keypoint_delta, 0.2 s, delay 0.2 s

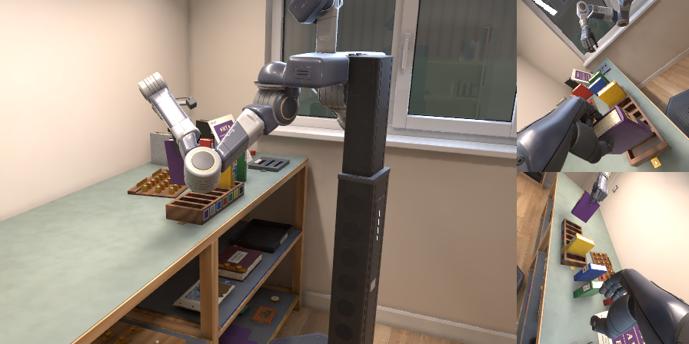R 60 326 1944, -12 99 7, -86 -7 -51, 42, tips 15 18 124, 21 75 125, 4 75 125, -12 76 122, -28 78 109. L -232 343 1473, 0 99 12, -35 11 -93, 14, tips 16 -26 124, 17 -67 126, 7 -45 63, -10 -43 56, -22 -42 51. Base. Camera 590, 0 28 96, 100 -2 0

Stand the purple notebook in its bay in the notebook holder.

R501500500503500502495500497t500500500i500500500m500500500r500500500l500500500 L499538501508498513498501486t504468487i503532487m500500500r500500500l500500500 B500500500
